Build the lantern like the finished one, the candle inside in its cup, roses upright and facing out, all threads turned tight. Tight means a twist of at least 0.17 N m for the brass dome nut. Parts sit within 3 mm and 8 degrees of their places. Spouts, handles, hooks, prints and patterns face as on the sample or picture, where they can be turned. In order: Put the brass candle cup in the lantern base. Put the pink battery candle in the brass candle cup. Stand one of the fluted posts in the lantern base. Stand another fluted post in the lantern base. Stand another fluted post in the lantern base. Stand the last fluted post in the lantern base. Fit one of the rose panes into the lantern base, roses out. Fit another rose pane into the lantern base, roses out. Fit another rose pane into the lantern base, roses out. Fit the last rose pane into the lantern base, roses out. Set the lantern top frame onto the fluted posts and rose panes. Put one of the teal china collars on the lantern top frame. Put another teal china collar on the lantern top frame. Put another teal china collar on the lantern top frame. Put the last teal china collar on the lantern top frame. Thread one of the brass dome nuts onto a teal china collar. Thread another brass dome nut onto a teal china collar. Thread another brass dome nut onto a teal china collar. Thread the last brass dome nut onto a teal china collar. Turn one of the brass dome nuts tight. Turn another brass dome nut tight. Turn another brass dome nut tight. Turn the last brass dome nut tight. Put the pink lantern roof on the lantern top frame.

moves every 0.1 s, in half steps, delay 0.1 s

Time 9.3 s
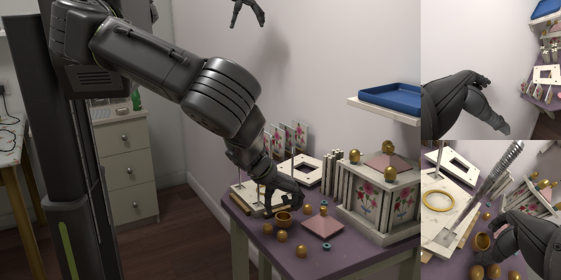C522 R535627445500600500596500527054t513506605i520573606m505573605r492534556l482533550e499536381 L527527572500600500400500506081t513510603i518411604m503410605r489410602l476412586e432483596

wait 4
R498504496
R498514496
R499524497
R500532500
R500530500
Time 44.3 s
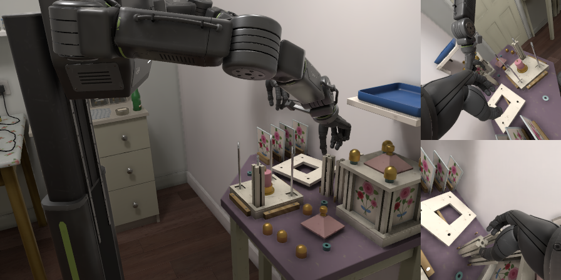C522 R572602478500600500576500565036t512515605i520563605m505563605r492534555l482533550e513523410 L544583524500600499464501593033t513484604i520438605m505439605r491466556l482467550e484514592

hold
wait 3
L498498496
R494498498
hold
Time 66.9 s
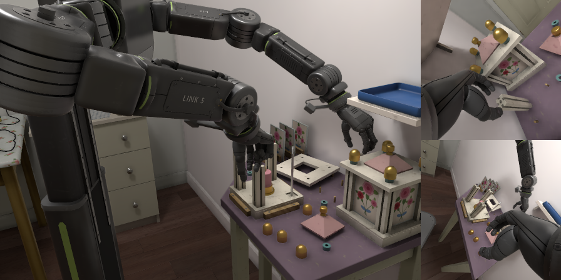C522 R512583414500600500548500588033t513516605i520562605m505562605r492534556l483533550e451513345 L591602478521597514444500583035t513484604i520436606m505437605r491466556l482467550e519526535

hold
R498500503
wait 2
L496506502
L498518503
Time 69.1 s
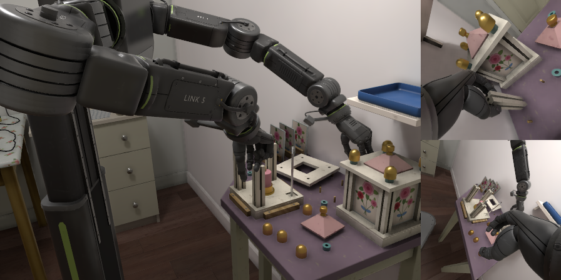C522 R512583414500600500548500588033t513516605i520562605m505562605r492534556l483533550e452513345 L591611478521597514444500583022t513480604i520445606m505445605r491467556l482467550e518533532

Lt501482495i499510497m500505497r500500498l501500498
Lt502475492i498514496m500509496
L496486502t502478492m500510496r500500497
L496472502l501500498
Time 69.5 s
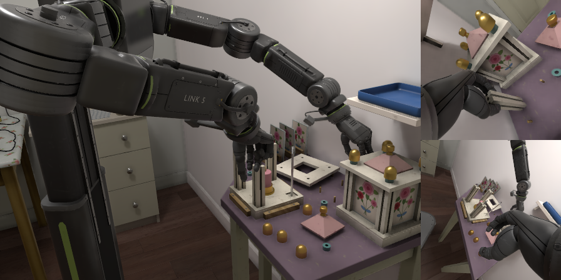C522 R512583414500600500548500588033t513516605i520562605m505562605r492534556l483533550e452513345 L591611479521597514444500583018t513476604i520446605m505445605r491467554l482467548e518533532

L495442504500502500500i499512496m499510496r500500498
L491414506r500500498l500500498e511438534
L480392513e505414554
L466384523500504500500r500500498l500500498
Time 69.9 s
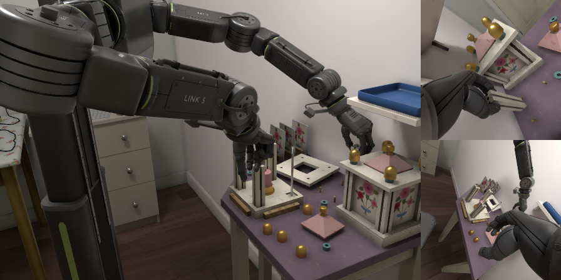C522 R512583414500600500548500588033t513516605i520562605m505562605r492534556l483533550e452513345 L591604479522597514445500583018t513476604i520446605m505445605r492467552l483467546e519528536

L445388536500506500500
L427400545500508500500r500499498l500499498
L409414548499510502500
L398426543499510502500e459444595
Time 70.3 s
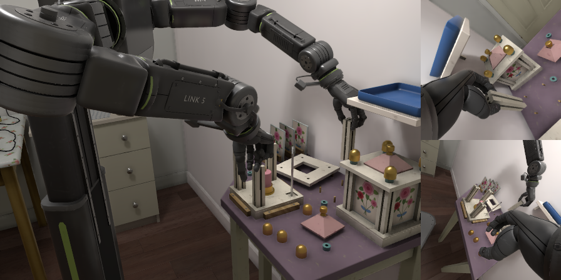C522 R512583414500600500548500588033t513516605i520562605m505562605r492534556l483533550e452513345 L584585483523596514447500585018t513476604i520446605m505445605r492467550l482467544e518513549

L390434519499512502500r500499499l500499499e463448571
Re504498501 L387438490501512503500e471456548
L390442459501512503500e485464519
L397446438502512501500
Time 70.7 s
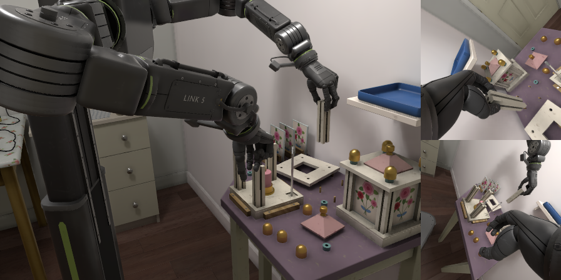C522 R512583415500600500548500588033t513516605i520562605m505562605r492534556l483533550e452513345 L567574487524596512452501588018t513476604i520446605m505445605r492466548l482465543e512504563

L406450421502510501500r500499499
L412454419502510501500
L428474431499508502500
L448496452
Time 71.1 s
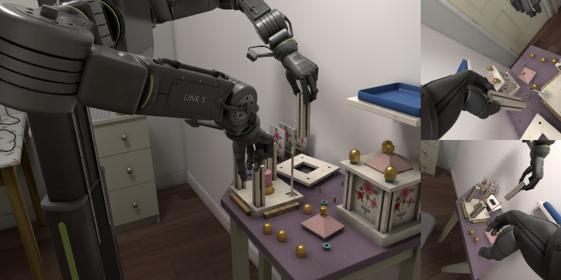C522 R512583414500600500548500588033t513516605i520562605m505562605r492534556l483533550e452513345 L552565475524596511458500591018t513476604i520446605m505445605r492465547l482465543e512499560

L468512472
L484518487
L492514497
L497506501500502500500
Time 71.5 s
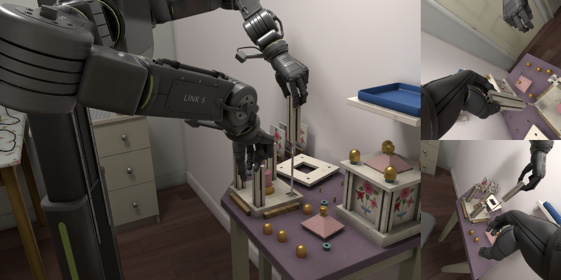C522 R512583414500600500548500588033t513516605i520562605m505562605r492534556l483533550e452513345 L545566469524597510460500592018t513476604i520446605m505445605r492465547l482465543e514500557

hold
hold
hold
L498500503
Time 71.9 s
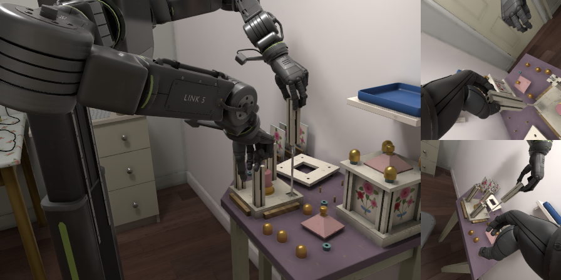C522 R512583414500600500548500588033t513516605i520562605m505562605r492534556l483533550e452513345 L545567468524597510461500592018t513476604i520446605m505445605r492465547l482465543e514501556

L498502503497498501500
L499506504496498502500
L499508504495496504500
L501510503
L499510502
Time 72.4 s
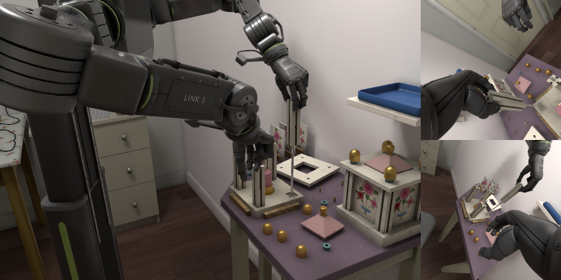C522 R512583414500600500548500588033t513516605i520562605m505562605r492534556l483533550e452513345 L545568469523597509460501591018t513476604i520446605m505445605r492465547l482465543e514502557

L497510501
L497510501
L496508502498500499500
L498506503
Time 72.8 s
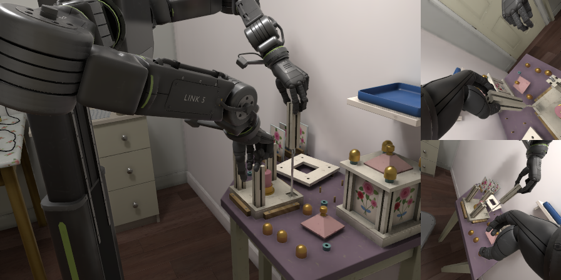C522 R512583414500600500548500588033t513516605i520562605m505562605r492534556l483533550e452513345 L545570469522597508459501591018t513476604i520446605m505445605r492465547l482465543e515503557

L498502503e500496500
hold
hold
hold
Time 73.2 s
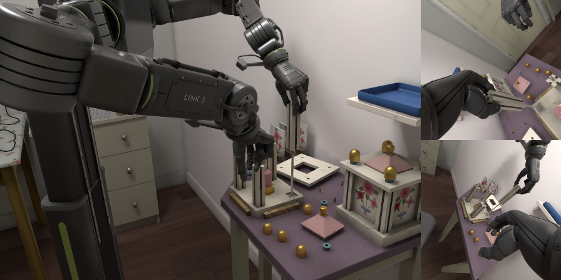C522 R512583414500600500548500588033t513516605i520562605m505562605r492534556l483533550e452513345 L545570469522597508459502591018t513476604i520446605m505445605r492465547l482465543e515504557

L497512501
L496530502
L498556503499500502500
L499578502
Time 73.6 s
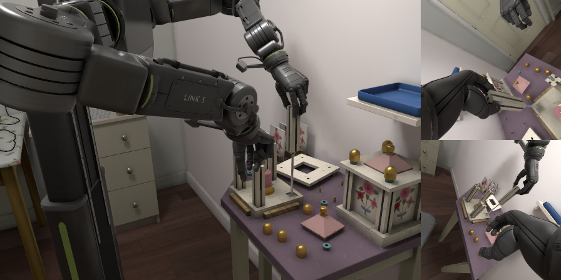C522 R512583414500600500548500588033t513516605i520562605m505562605r492534556l483533550e452513345 L545572469522597508459502591018t513476604i520446605m505445605r492465547l482465543e515505557

L501592503496500509500t501479493i498513496r500499499
L501598503492500516500
L499600504490500522500e503548488
L499598504489500524500
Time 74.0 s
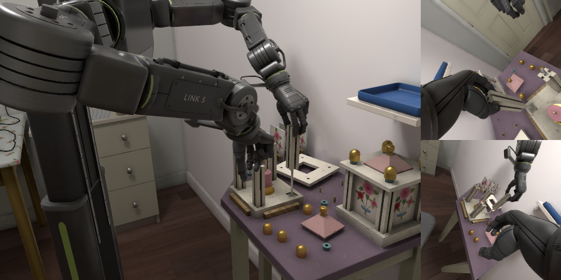C522 R512583414500600500548500588033t513516605i520562605m505562605r492534556l483533550e452513345 L546586469517598506459502591018t512476604i520446605m505445605r492464547l482465543e516514555

L501586503493500514500
L499570502498500503500
L496550502
L496532502
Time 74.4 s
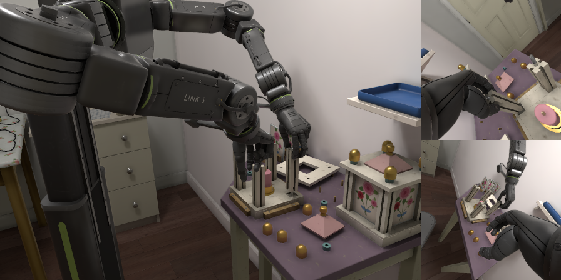C522 R512583414500600500548500588033t513516605i520562605m505562605r492534556l483533550e452513345 L546602469508600502459501591018t511476604i519446605m505445604r492464547l482465543e516522553

L498516503
Lt504478492
hold
hold
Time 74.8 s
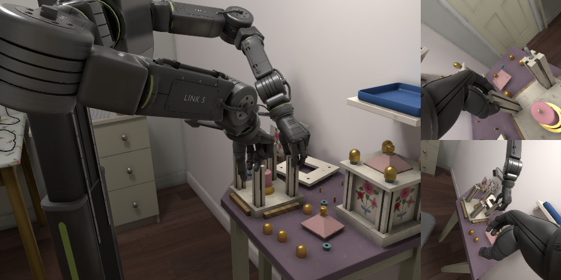C522 R512583414500600500548500588033t513516605i520562605m505562605r492534556l483533550e452513345 L545606469509600502459502591018t511476604i519446605m505445604r492464547l482465543e516526552

Lt502489497i499506498m500505498
Lt499500500i500501500m500501500
Lt500501500i500499500m500499500
Lt500501500i500499500m500499500
Lt500502500i500498500m500498500
Lt500503500i500498500m500497500
Lt501505500i500494500m500494500r500501503l500500502
Ll500501503
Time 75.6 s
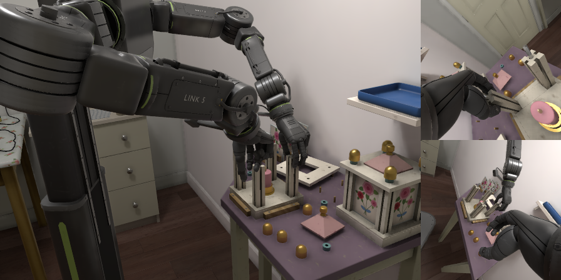C522 R512583414500600500548500588033t513516605i520562605m505562605r492534556l483533550e452513345 L545606469509600502459501591023t511479604i520443606m505443605r492464547l482465543e516526552

Lm500498500r500502506l501502505
Lr500501504
L497492501l500500503
L497478501r500500502l500500501
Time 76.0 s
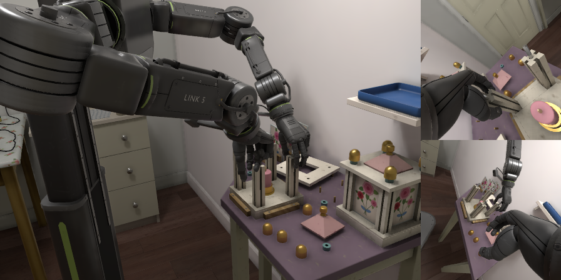C522 R512583414500600500548500588033t513516605i520562605m505562605r492534556l483533550e452513345 L545606469509600502459501591033t512483604i520438606m505438605r492466552l482467547e516526552

L498454506500496500500l500500502
L501424517500492500500r500500502
L503416535500482500500
L506430557499470502500e479464553
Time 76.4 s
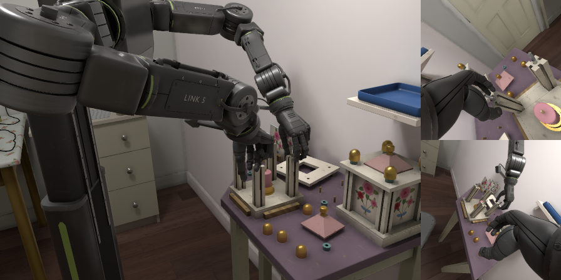C522 R512583414500600500548500588033t513516605i520562605m505562605r492534556l483533550e452513345 L546600470509600503457501590033t512484604i520438606m505438605r492466554l482467550e515522554

L508452572499460502500t501495500i500506499m500504500r500501501e471480562
L509468580496456502500e467492562
L511478581497454501500i500505500m500504500
L511482581497454501500t500496500i500504500m500504500
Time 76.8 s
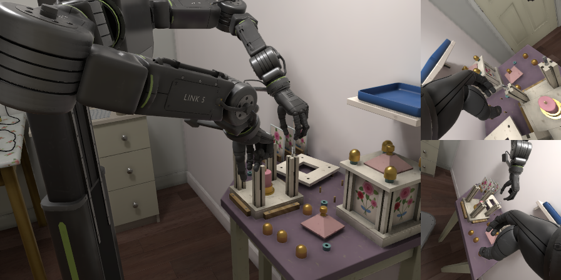C522 R512583414500600500548500588033t513516605i520562605m505562605r492534556l483533550e452513345 L547590480507600503440502580026t513480604i520442605m505441605r492466556l482467550e511517564

L509484580499452502500m500504500
L510488583499452502500t500497500
L510490583497452501500t500496499i500502500r500500499
L510496583497454501500t500499500i500501500r500499500
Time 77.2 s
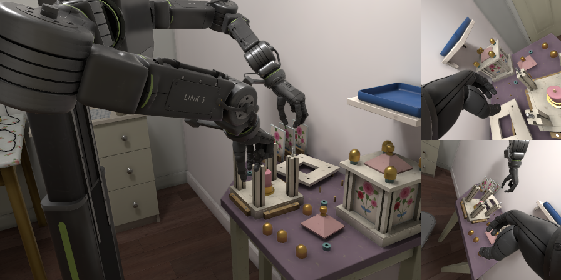C522 R512583414500600500548500588033t513516605i520562605m505562605r492534556l483533550e452513345 L549587493506600504421502561018t513477604i520446605m505446605r492467556l482467550e505518574

L510500583497454501500t500496499i500502500m500502500e466500537
L510506583497454501500t501488497i499505498m500506498r500500498l500500498
L510510583498452499500t500499500i500501500m501500500r499500500l501500500
L510516583498452499500t500504501i501498501m500498501
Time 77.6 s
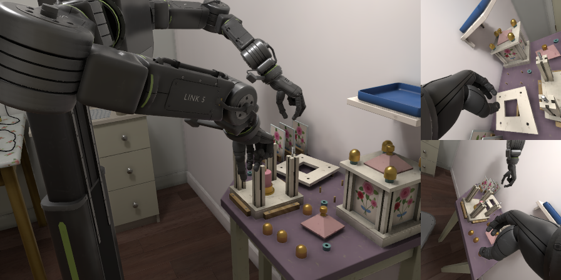C522 R512583414500600500548500588033t513516605i520562605m505562605r492534556l483533550e452513345 L551587507504600503407503537010t513471603i519449605m505448604r492466555l482467550e498519580

L510520583498452499500r500500501l500500501
L510526583497454501500m500499501
L510528583498454499500i500499500
L508532582498454499500
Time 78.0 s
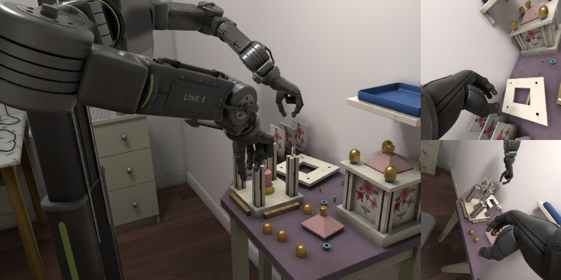C522 R512583414500600500548500588033t513516605i520562605m505562605r492534556l483533550e452513345 L553590521504600502401503511015t513475604i520447606m505446605r492466555l482467550e493521585

L508534582498454499500e485512509
L511534581498452499500e488510507
L509534580498454499500e492506504
L510532576498456499500e493510503
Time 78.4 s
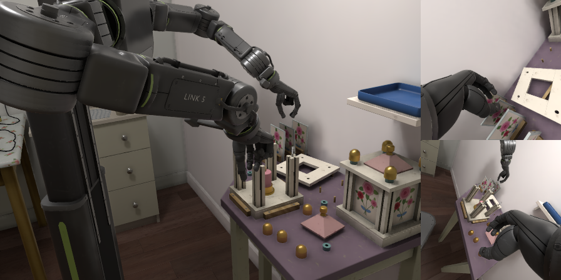C522 R512583414500600500548500588033t513516605i520562605m505562605r492534556l483533550e452513345 L555596535503600502401503484016t513475604i520446605m505446605r492466555l482467550e490523587

L506532564498464499500
L504532545500474500500
L501526524501486498500
L499516509
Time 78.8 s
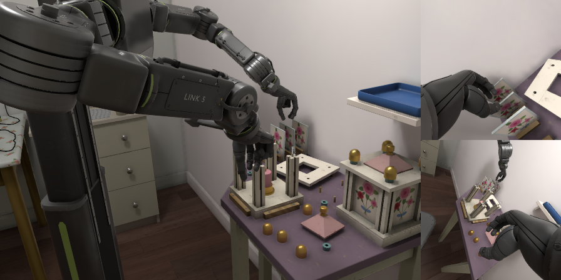C522 R512583415500600500548500588033t513516605i520562605m505562605r492534556l483533550e452513345 L557602546503600501407503462016t513475604i520446605m505446605r492466555l482467550e488525588

hold
hold
L497500501
hold
hold
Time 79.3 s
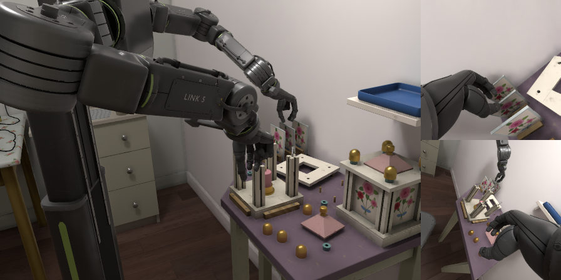C522 R512583414500600500548500588033t513516605i520562605m505562605r492534556l483533550e452513345 L557604547504600502408504460016t513475604i520446605m505446605r492466555l482467550e489526587

hold
L498498499
hold
L499498497
hold
L500500500
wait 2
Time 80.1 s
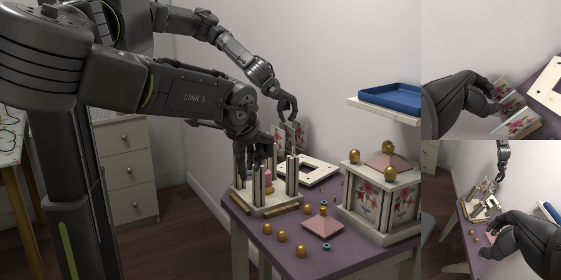C522 R512583414500600500548500588033t513516605i520562605m505562605r492534556l483533550e452513345 L557604547504600502408504460016t513475604i520446605m505446605r492466555l482467550e489526587

L497508501
L497518501
L497532501
L497540501
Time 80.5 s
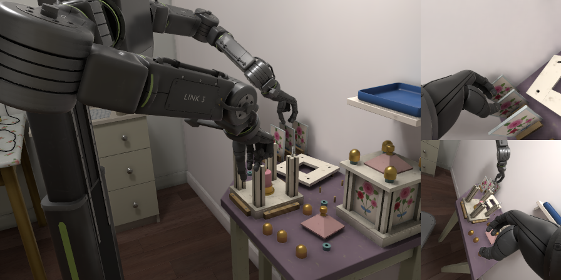C522 R512583414500600500548500588033t513516605i520562605m505562605r492534556l483533550e452513345 L557606547504600502408504460016t513475604i520446605m505446605r492466555l482467550e489527587

L498536499
L498530499
hold
L497508501
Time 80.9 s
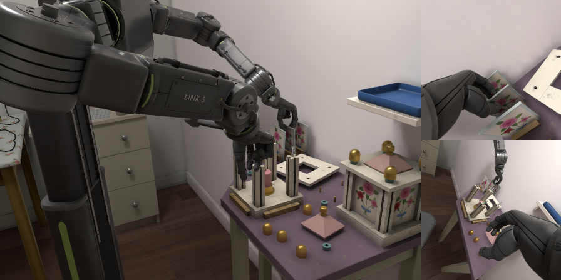C522 R512583414500600500548500588033t513516605i520562605m505562605r492534556l483533550e452513345 L557612547504600502408504460016t513475604i520446605m505446605r492466555l482467550e490530585

L497502501499500502500
Lt500498500i500503500m500503500
Lt500496500i500505500m500505500
Li500505500m500506500
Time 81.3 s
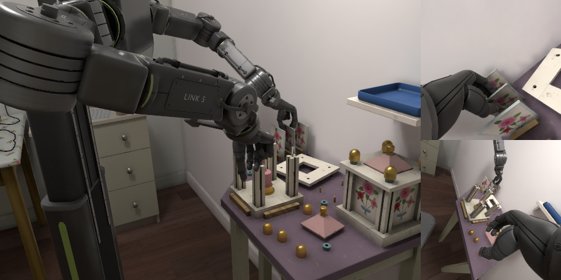C522 R512583414500600500548500588033t513516605i520562605m505562605r492534556l483533550e452513345 L557613547503600501408503460014t513474604i520448605m505448606r492466555l482467550e490530585

Lt500496501i500506500m500506500
Li500506500m500506500
Lt500496500i500506500m500506500
L497496501t500494500
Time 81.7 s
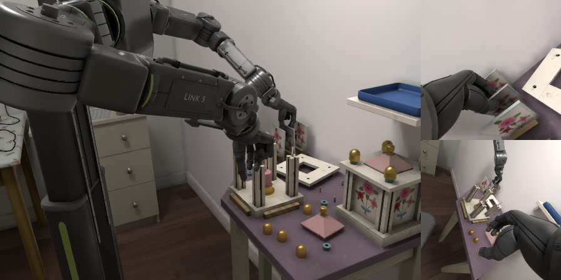C522 R512583414500600500548500588033t513516605i520562605m505562605r492534556l483533550e452513345 L557613546503600501408503460003t513470605i520455606m505455606r492466555l482467550e490530585

L497484501t500495499i499502499m500502499
L497464501t500492497i499503498m499502497r500500498l500500498
L496430495m499503497e493466514
L493400488r500500497l501500498e490452519
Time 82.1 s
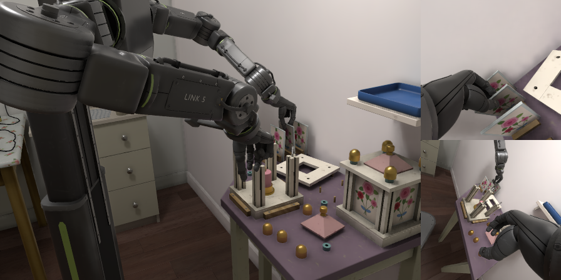C522 R512583415500600500548500588033t513516605i520562605m505562605r492534556l483533550e452513345 L557609547503600501408503460001t513469605i520456606m505456605r492466554l482467549e490529586

L484380473t501494498l501500498
L475374457
L466376439499500502500r500499498
L458384425e520456492
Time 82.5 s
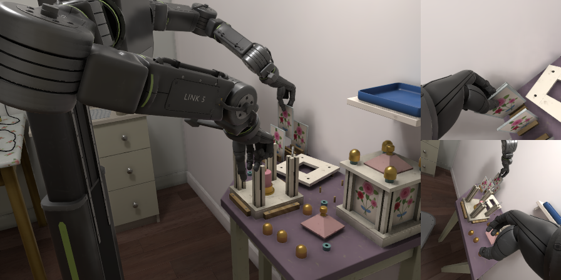C522 R512583415500600500548500588033t513516605i520562605m505562605r492534556l483533550e452513345 L555590542503600501408504460000t513469605i520456605m505456605r492466552l482467547e488522589

Re500504500 L453390414e540426476
L450396408499500504500l500499499e556384455
L449398407e559352436
L447404406e554346421
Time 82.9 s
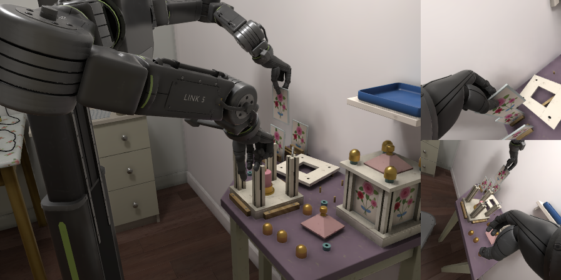C522 R512583415500600500548500588033t513516605i520562605m505562605r492534556l483533550e452513345 L548572527502600500408502460000t513469605i520456605m505456605r492465551l482467546e493511586

L444410403501498503500e544350407
L440418398e536360394
R497498501 L436428393501498503500e528366377
L433440387e518372359
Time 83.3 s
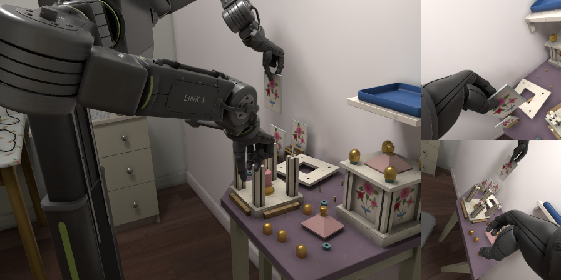C522 R512583414500600500548500588033t513516605i520562605m505562605r492534556l483533550e452513345 L539558511501600500408501460000t513469605i520456605m505456605r492465551l482466546e501487572

L430458380e507380340
L431474376e493390325
L430488373e488418322
L431500376e485446330
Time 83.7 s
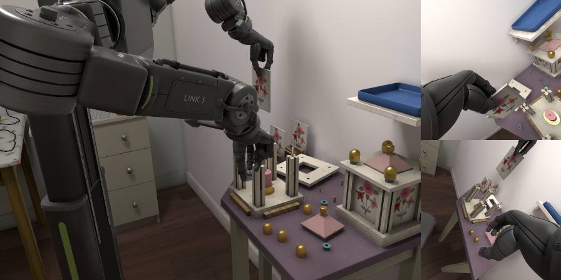C522 R512583414500600500548500588033t513516605i520562605m505562605r492534556l483533550e452513345 L529551493501600500408501460000t513469605i520456605m505456605r492465551l482466546e503466547

L436530389e498486346
L446560407
L465582441e540560407
L481584471e555582452
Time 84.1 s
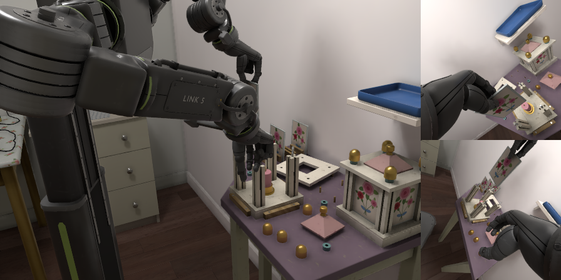C522 R512583414500600500548500588033t513516605i520562605m505562605r492534556l483533550e452513345 L518557473501600501409501459000t513469605i520456605m505456605r492465551l482466546e502461520

L491568492
L494544501
L496522502
hold
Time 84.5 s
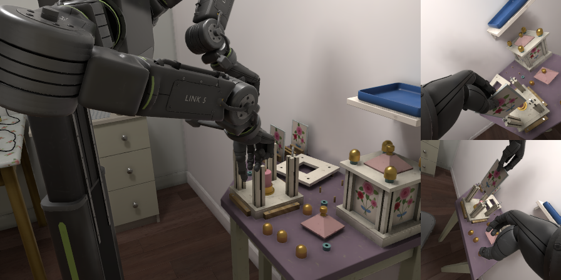C522 R512583414500600500548500588033t513516605i520562605m505562605r492534556l483533550e452513345 L517567470500600501409500459000t513469605i520456605m505456605r492465551l482466546e509472514

hold
hold
hold
L498500503
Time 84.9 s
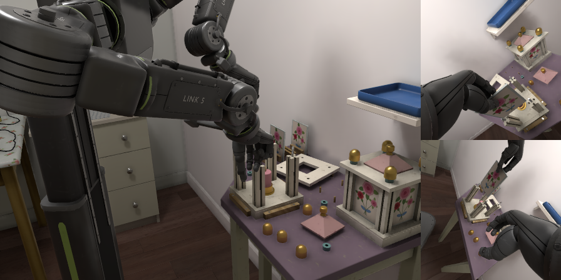C522 R512583414500600500548500588033t513516605i520562605m505562605r492534556l483533550e452513345 L517568470500600500409501460000t513469605i520456605m505456605r492465551l482466546e510473513

L498502503499502502500
L499504504500504500500
L501510506500506500500
L503518507500506500500e514522507
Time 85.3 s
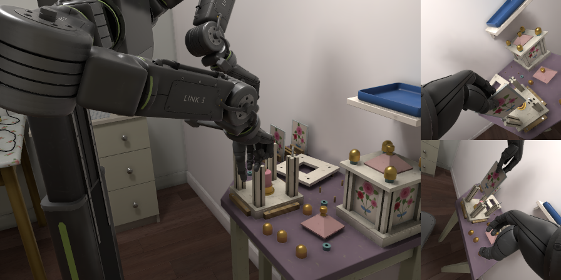C522 R512583414500600500548500588033t513516605i520562605m505562605r492534556l483533550e452513345 L517569470500600500408500461000t513469605i520456605m505456605r492465551l482466546e510473514

L501526506500506500500e519534508
L499530504e523542505
L499530504e519538500
L498528503
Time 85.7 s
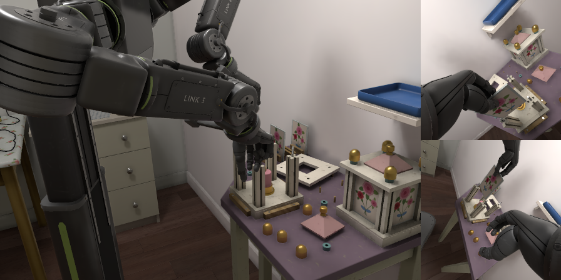C522 R512583414500600500548500588033t513516605i520562605m505562605r492534556l483533550e452513345 L517573471500600501407500464000t513469605i520456605m505456605r492465551l482466546e513478514

L496522502
L496512502
hold
hold
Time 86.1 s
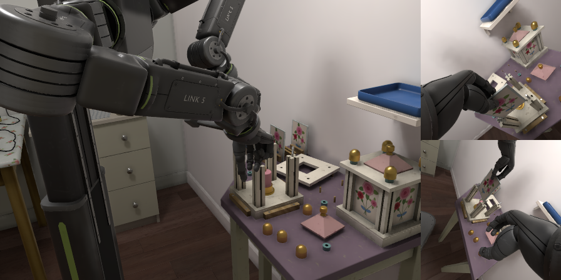C522 R512583414500600500548500588033t513516605i520562605m505562605r492534556l483533550e452513345 L517576471500600500407500464000t513469605i520456605m505456605r492465551l482466546e514482514

hold
hold
hold
L498500503
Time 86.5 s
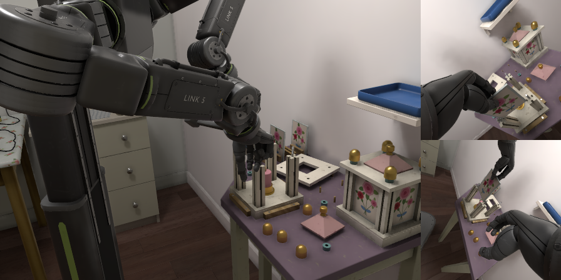C522 R512583414500600500548500588033t513516605i520562605m505562605r492534556l483533550e452513345 L517576471500600500407500464000t513469605i520456605m505456605r492465551l482466546e515482514

hold
hold
hold
L498502503499500497500
L498504503
